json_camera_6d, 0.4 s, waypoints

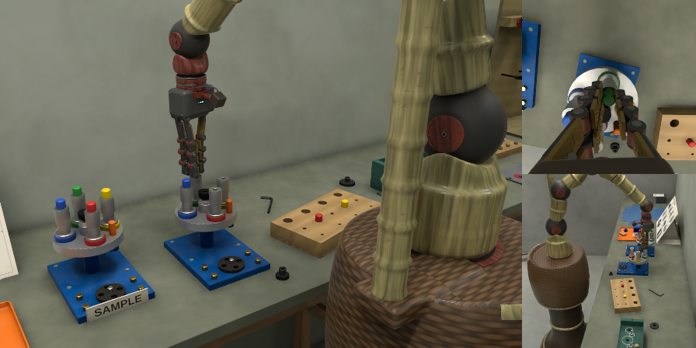R -148 -18 1181, -1 93 37, 63 -29 72, 16. Base. Camera 618, 1 -93 -37
{"arm": {"position": [-0.148, -0.018, 1.181], "rotation": [-0.778, -0.240, 0.580, 0.628, -0.286, 0.724], "gripper": 0.016}, "base": [0.000, 0.000, 0.000]}

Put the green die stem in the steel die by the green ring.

{"arm": {"position": [-0.148, -0.017, 1.181], "rotation": [-0.778, -0.241, 0.580, 0.628, -0.286, 0.724], "gripper": 0.029}, "base": [0.000, 0.000, 0.000]}
